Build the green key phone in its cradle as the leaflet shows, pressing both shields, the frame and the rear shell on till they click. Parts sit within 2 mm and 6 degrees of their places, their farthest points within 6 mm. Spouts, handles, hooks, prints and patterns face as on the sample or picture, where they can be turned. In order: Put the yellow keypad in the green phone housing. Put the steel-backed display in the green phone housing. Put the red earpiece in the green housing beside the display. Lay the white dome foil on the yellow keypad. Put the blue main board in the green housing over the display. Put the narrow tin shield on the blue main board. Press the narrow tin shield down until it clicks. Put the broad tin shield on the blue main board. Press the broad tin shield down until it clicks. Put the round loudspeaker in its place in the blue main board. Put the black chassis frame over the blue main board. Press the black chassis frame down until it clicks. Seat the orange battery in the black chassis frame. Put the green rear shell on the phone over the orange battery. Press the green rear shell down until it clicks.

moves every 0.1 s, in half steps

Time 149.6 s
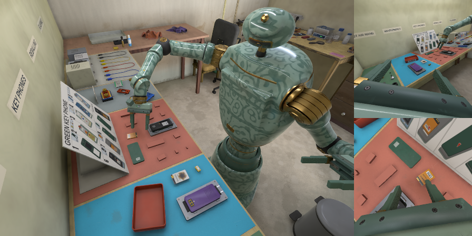C541 R451658410496589454400500509062e481588500 L600615323400507505508539592110e667651380

R459504481500446500500
R461506481498452501500
R467506485498464501500
R474502488498476501500
R485500495
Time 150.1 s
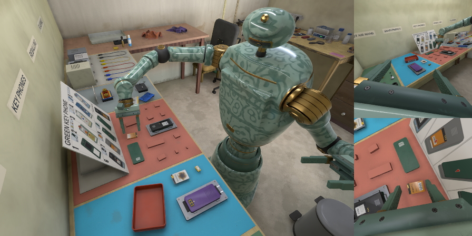C541 R442659406512588454403501476062e479594487 L600615323400507505508539592110e667651380

R494500500501496502500
hold
hold
R501516497
R501532497
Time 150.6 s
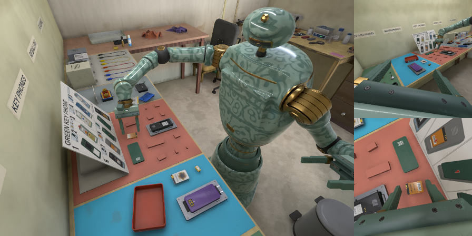C541 R442661405512588455403500475062e479594486 L600615323400507505508539592110e667651380

R499538498500502500500
R500528500
R501516502
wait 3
R502498499500500500483
hold
hold
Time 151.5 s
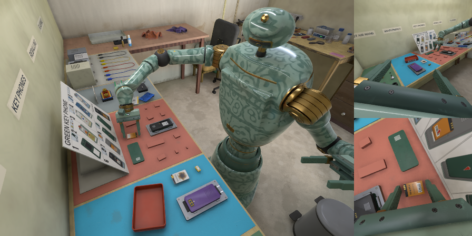C541 R442666405511588455403500476062e479598485 L600615323400507506508539592110e667651380

hold
hold
hold
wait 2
R500490500
R500472500500502500500
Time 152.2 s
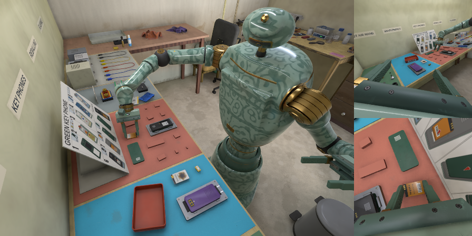C541 R442665405511588455403500476049e479598485 L600615323400507506508539592110e667651380

R503456503500516500500
R511454507500536500500
R518462508500554500500
R523474511500562500500
R526486514500566500500e508458533
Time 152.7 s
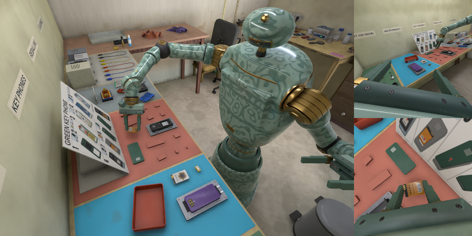C541 R445656407495589454401500511049e480589494 L600615323400507506508539592110e667651380

R527494515499566498500
R527498515499568498500
R525500516501570497500
R525500516502570499500
R523500517500568500500
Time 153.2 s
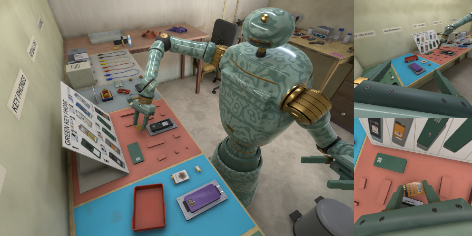C541 R452655411470589465424500565049e481581497 L600615323400507506508539592110e667651380

R523500517500568500500
R524500519500570500500
R526498518500570500500
R526498518500570500500
R529500519502568499500e500484449
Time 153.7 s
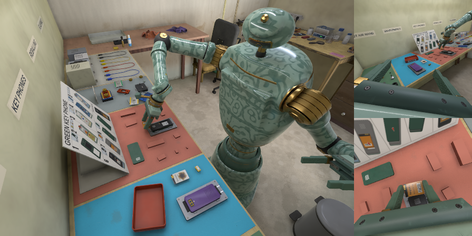C541 R458655415455588489477500597049e480579488 L600615323400507505508539592110e667651380

R529502519502568499500
R530500518500568500500
R533500520500568500500
R534498522500568500500
R536500521502568499500
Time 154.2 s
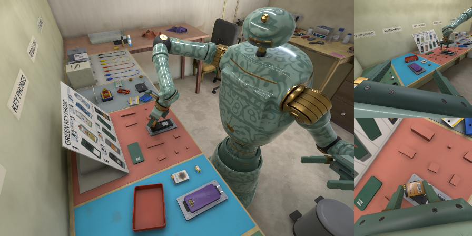C541 R466655420457588517537500593049e481578477 L600615323400507505508539592110e667651380

R539500519502568499500
R541500519500566500500
R544500520500564500500
R546504521499560498500
R541510517499548498500
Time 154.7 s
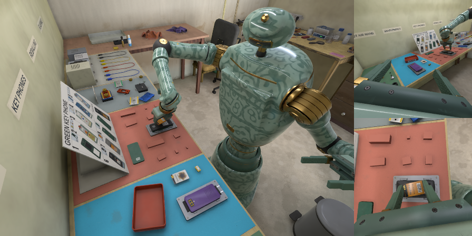C541 R477656425474589538583500556049e481581471 L600615323400507505508539592110e667651380

R528518511500530500500
R515518507500514500500
R508510504
hold
R500498500500500500500
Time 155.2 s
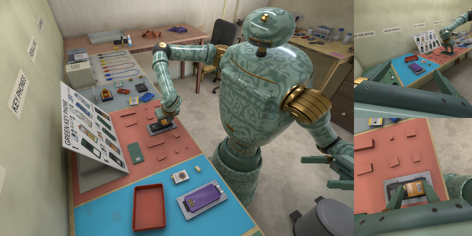C541 R481659427480589542590500544049e480584470 L600615323400507506508539592110e667651380

hold
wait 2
R500506500501502502500
R500514500
hold
hold
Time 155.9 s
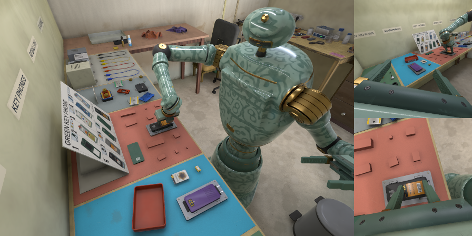C541 R481661427480588542590500543049e480586470 L600615323400507506508539592110e667651380

hold
R500500500499500503510
R500500500501500502505
R501500502500500500500
hold
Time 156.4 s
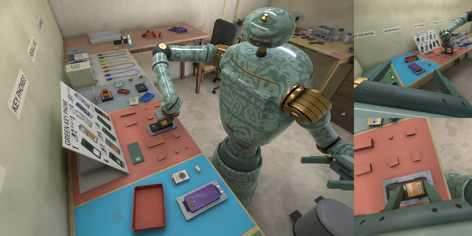C541 R481661427479588542590501543054e480586470 L600615323400507506508539592110e667651380

hold
hold
R500494500
R500488500500498500500
R501488502
hold
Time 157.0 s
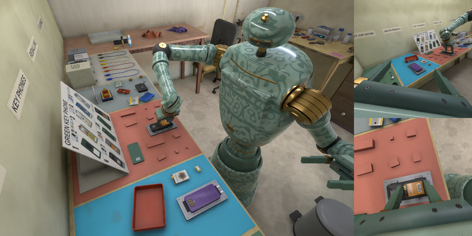C541 R481659427479588542590501544054e480584470 L600615323400507506508539592110e667651380

hold
R498500501499500498462
hold
R500500500500500500500
hold
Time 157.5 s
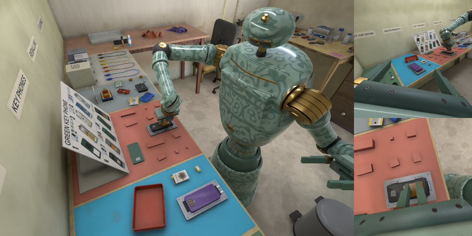C541 R481659427479589542590500544016e480584471 L600615323400507506508539592110e667651380

hold
R502506499
R503512497
R504514494
R504516492
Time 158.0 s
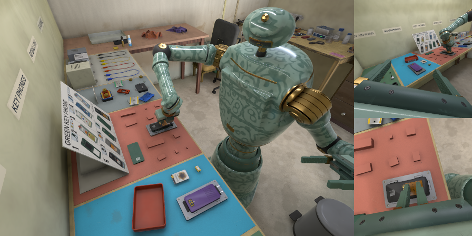C541 R481660427479588542590501544016e480585469 L600615323400507506508539592110e667651380

R505520492
R505522490
R505520492
R505520492
hold
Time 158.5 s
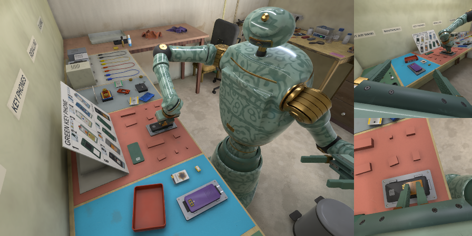C541 R482661426478587544590501543016e481586468 L600615324400507506508539592110e667651381

hold
R500510500
R496500506
R492486501495496498500
R486476490496490500540
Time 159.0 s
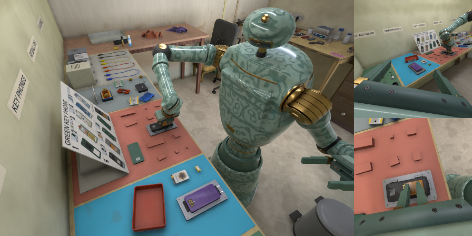C541 R481660426479588542589500545016e480585469 L600615323400507505508539592110e667651380

R478476476497472499540
R472486466500454500528
R468494461500442500500
R468498461500438500500
R471500464500436500500
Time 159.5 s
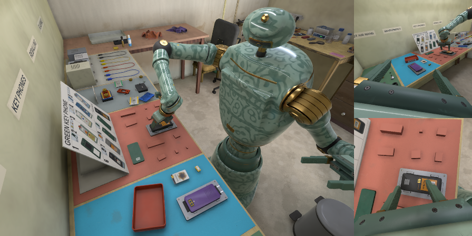C541 R474657418464588530565500576064e481580467 L600615323400507505508539592110e667651380

R474500465500434500500
R476500464498434501500
R477500466498436501500
R479500467500436500500e498494522
R480500469500436500500e497494527
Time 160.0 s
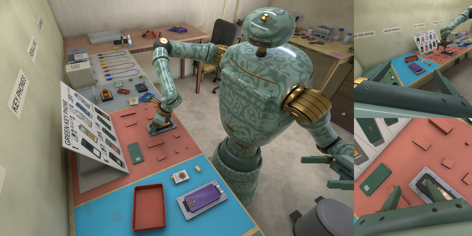C541 R467657409454589505511500599064e481579471 L600615323400507506508539592110e667651380

R482500468500434500500
R482500468498434501500
R484500468498434501500
R486500469500436500500
R486500469500436500500
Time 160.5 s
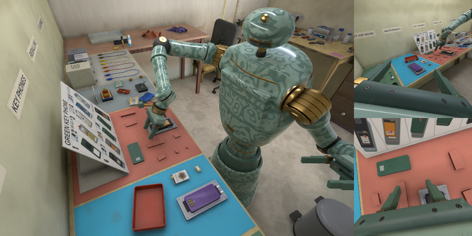C541 R462657401459589479453500588064e480581479 L600615323400507506508539592110e667651380

R487500471500434500500
R487502471498434501500e498510518
R485500471498434501500
R487500471500434500500
R487500471500434500500
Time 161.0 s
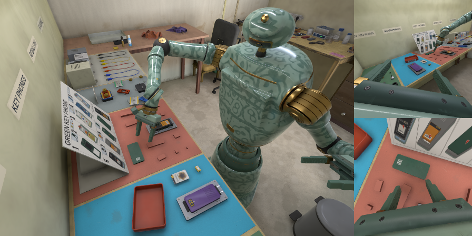C541 R459658393478589459412500547064e479584483 L600615323400507506508539592110e667651380

R487502471498434501500
R487502471498434501500
R486502469500434500500
R484502470500436500500
R484504468498438501500
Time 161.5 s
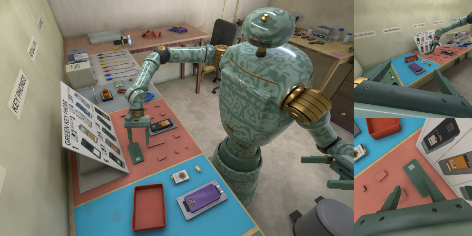C541 R455658385504589454400500491064e479591475 L600615323400507505508539592110e667651380

R482504470498444501500
R490502480499466503500
R497500493499486503500
hold
R499498503500500500500
